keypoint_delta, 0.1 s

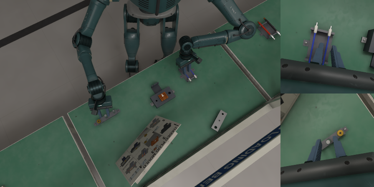R -182 1022 197, 6 90 -42, -99 0 -14, 31. L 287 1064 466, 22 91 -35, -85 0 -53, 21. Base. Camera 1117, 1 96 29, 100 -1 0

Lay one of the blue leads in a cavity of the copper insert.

L500504500500500500500500500 B500500500
